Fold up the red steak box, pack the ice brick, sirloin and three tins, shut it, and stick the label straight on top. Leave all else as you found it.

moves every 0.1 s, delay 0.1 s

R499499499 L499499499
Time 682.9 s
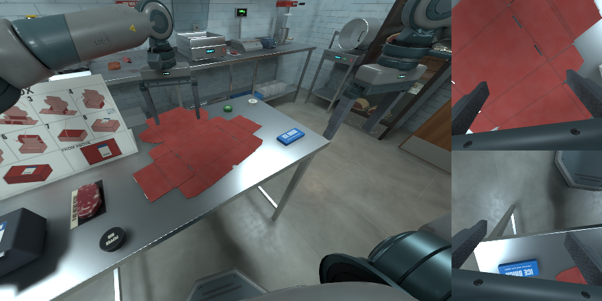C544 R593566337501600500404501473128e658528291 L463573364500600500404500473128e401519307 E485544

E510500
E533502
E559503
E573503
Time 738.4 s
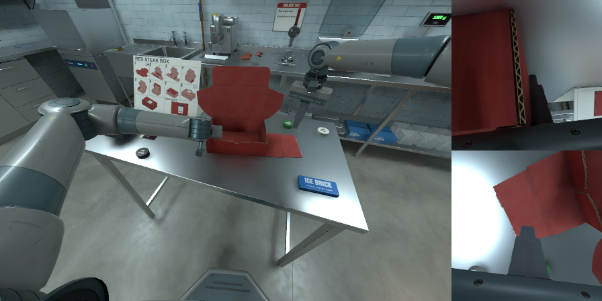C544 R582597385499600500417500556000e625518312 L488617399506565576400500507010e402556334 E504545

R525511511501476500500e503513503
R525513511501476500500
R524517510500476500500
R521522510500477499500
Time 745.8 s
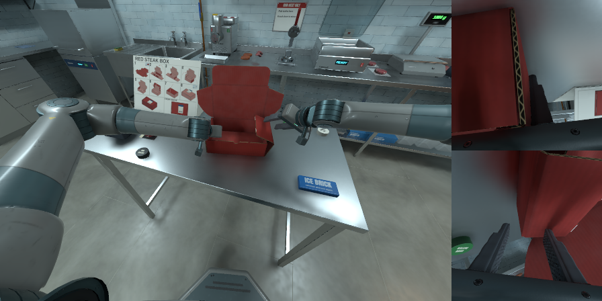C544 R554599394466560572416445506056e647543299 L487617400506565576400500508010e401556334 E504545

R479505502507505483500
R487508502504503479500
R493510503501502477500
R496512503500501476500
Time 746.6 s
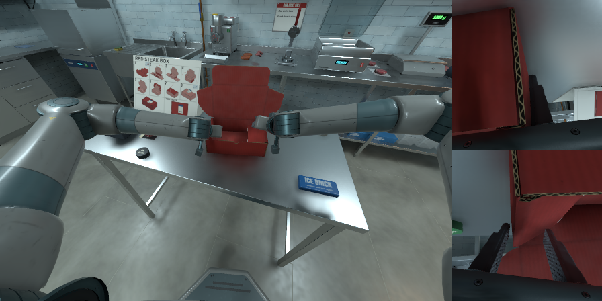C544 R545605396494560579402482506056e627540317 L487617400506565576400500508010e402556334 E504545

R500521505499500487500
R501513503
hold
hold
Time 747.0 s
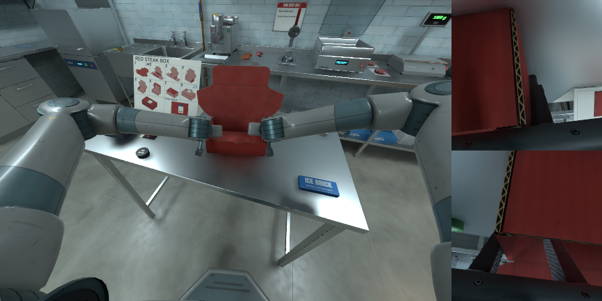C544 R545612398505561579400499506056e618540322 L487617400506565576400500507010e402556334 E504545

hold
hold
R505500499499500500460
R511501499499500500460
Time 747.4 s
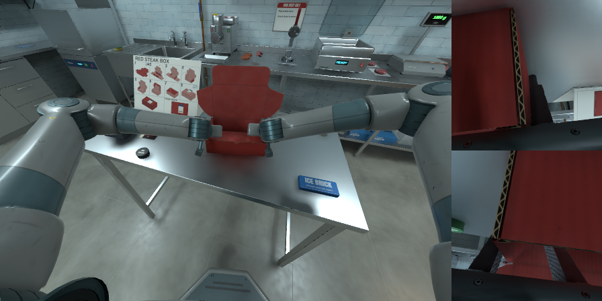C544 R545612398505561579400500507056e618541322 L487617400506565576400500507010e402556334 E504545

R515501498500500500460e510498494
R512501497
R510502497
R507504498
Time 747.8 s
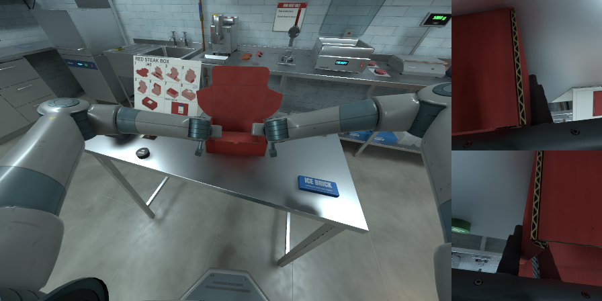C544 R549612398505561579400499507010e621540320 L487618400505565576400500507010e402556334 E504545

hold
hold
hold
R502505499
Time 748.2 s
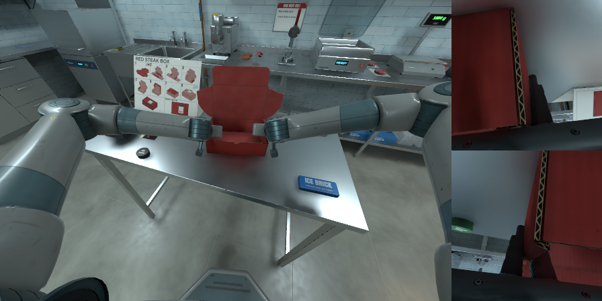C544 R550612398506561579400500507009e622540320 L487618400506565576400500507010e402556334 E504545

R502509499
R502514498500499500500
R502519498501499500500
R502523498502499500500
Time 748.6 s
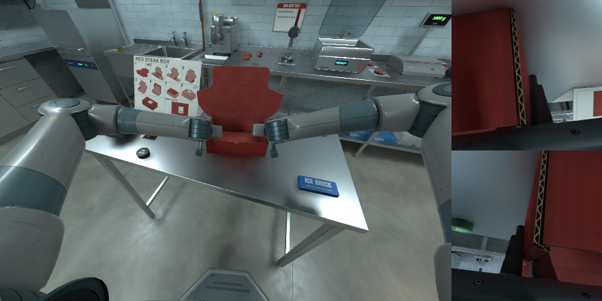C544 R550614398506561579400501508010e621541321 L487618400506565576400501507010e402556334 E504545

R502523499503499500500
R502523499503499500500
R502524499504499500500
R502526499
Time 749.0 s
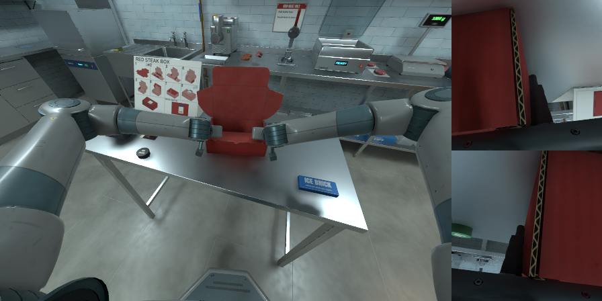C544 R550616398506561579400500508010e621543322 L487618400506565576400501507010e402556335 E504545

R503525500
R503524500506499499500
hold
hold
hold
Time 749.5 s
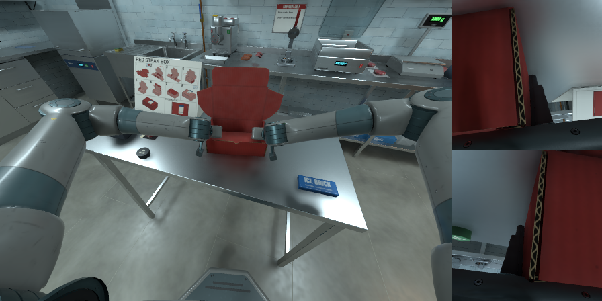C544 R550617398506562578400500507009e621543322 L487618401505565576400500507010e402556335 E504545

R503501496508500500540 L501480497505499500540e498490500
R503480490507500500540 L500459492504499500540
R502463481507501502540 L497442483501500501540
R501448476507503504537 L491437475496501501534e488458492
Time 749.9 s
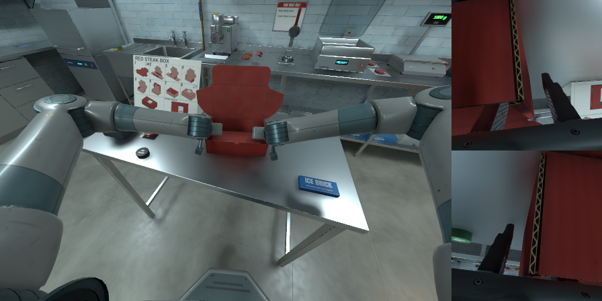C545 R550614394506562578400500508051e623540318 L487608397505563577400500506064e401550332 E504545

R501452473501506509500 L477448477489502503500e479456486
R503465474496510513500 L462464487483502504500
R506477476492512515500 L448484500479503504500
R508484476491514516500e514489488 L439497509478503504500
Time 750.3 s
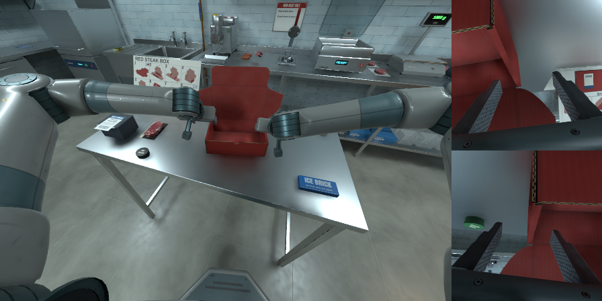C544 R551601387505564577402488517079e627535316 L477595393504575567400497509084e392538328 E504545

R511490473490515517500 L434504513478503503500
R514495470489515517500 L432506514478503503500
R516498468489516516500 L431507514478504503500e479497484
R518500468489516515500 L431507514478504503500
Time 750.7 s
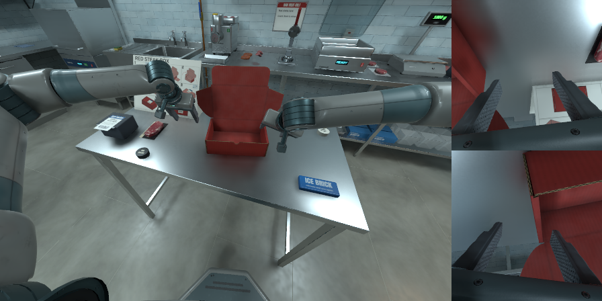C544 R555598379505572569409475533079e632533312 L458597397503587548401496513084e384536321 E504545

R518501467489517515500 L431507515479504503500
R518502467489517514500 L431508515479504503500
R518502467489518514500 L432508515479504503500
R519502467488518513500 L433509514479504503500
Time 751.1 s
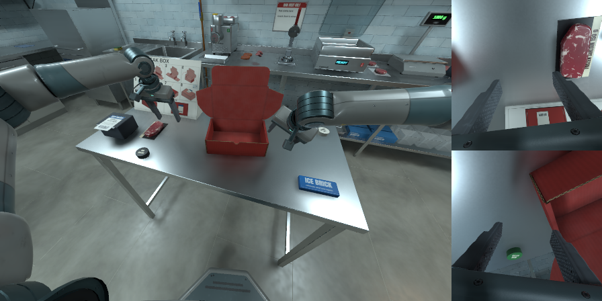C544 R561599368504581559422466553079e638533306 L435599402502597526402498518084e380536318 E504545

R519502467488518512500 L438514513480504503500
R519502468488519512500e516500482 L445519511482503502500e527509521
R519502467489519511500e516500482 L463516507488502502500
R518502467489520510500e515500483
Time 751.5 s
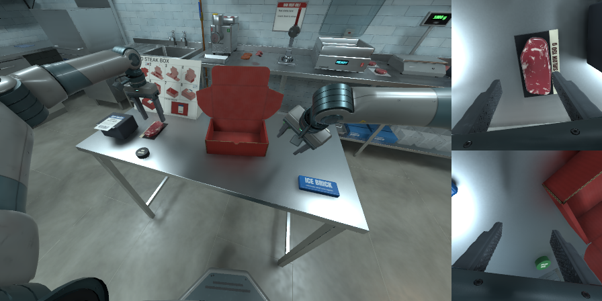C545 R568599357503589545443465574079e646534298 L414605406502600502403501523084e386539324 E504545

R519502467489520510500e515502482
R519502467488520509500
R519502467488520508500 L499499499500500501500
R518502467488520508500
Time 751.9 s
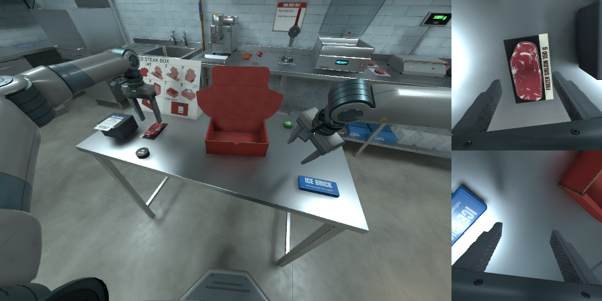C544 R574600347503594533465470589079e651534292 L412606407500600500403500523084e387539325 E504545

R518502467488521507500 L500500499
R518502467488521506500
R518502467488521505500
R518502467488521505500
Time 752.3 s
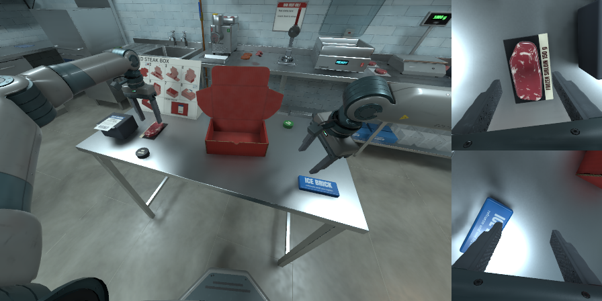C545 R579601338502598521486479597079e655535288 L412606407500600500403500523084e388540325 E504545

R519502468488522504500
R518503468488522503500e511503483
R517508471488521502500e509504486
R513513475490518502500e506504489
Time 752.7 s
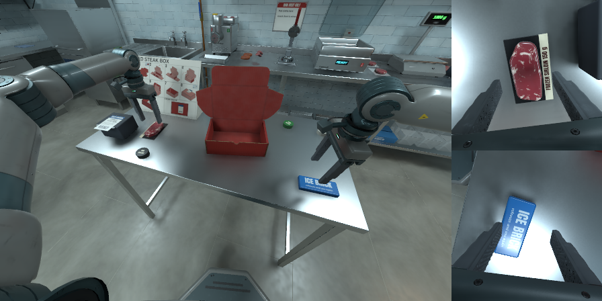C544 R585602328501600508511492599079e659537281 L412606407500600500403500523084e387540325 E504545

R509512484493512501500e504505494
R504507491
R502503496498503500500
hold
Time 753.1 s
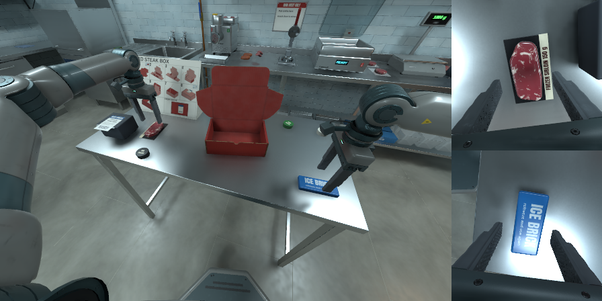C544 R588606323500600500524500597079e661538278 L412606407500600500403500523084e387540325 E504545

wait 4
L500498498
hold
R499499499
hold
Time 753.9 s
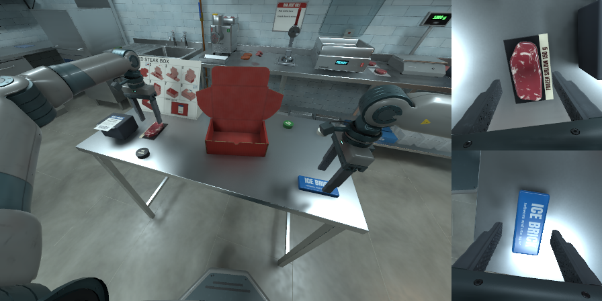C544 R588606323500600500525500597079e661538278 L412606407500600500403500523084e387540325 E504545

hold
R501520502 L501520500
R503538503 L502538501
R503543503 L502544501
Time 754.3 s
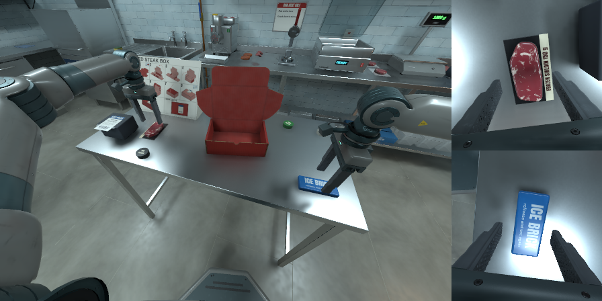C544 R588609323500600500525500597079e661539279 L412609407500600500403500523084e387540325 E504545

R502534502 L501534501
R501519500 L501518500
L500507498
hold
